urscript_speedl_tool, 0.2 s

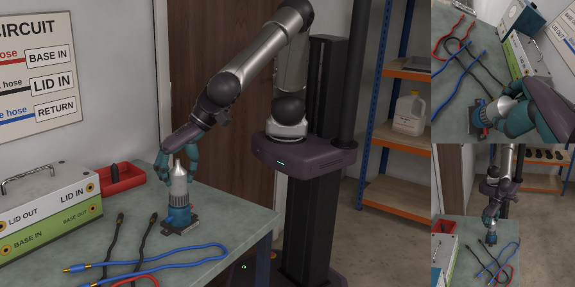R -85 452 894, 1 100 -1, -97 0 -26, 34, tips 16 24 124, 21 73 125, 4 73 125, -13 67 122, -28 69 109. Base. Camera 582, 0 37 93, 100 0 0

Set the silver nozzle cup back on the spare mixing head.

speedl(in_tool([0.003, 0.002, 0.000, -0.01, -0.04, 2.03]), a=5)
rq_move(203)
set_thumb([0.000, 0.000, 0.000])
set_index([0.000, 0.000, 0.000])
set_middle([0.000, 0.000, 0.000])
set_ring([0.000, 0.000, 0.000])
set_little([0.000, 0.000, 0.000])
set_base([0.000, 0.000, 0.00])
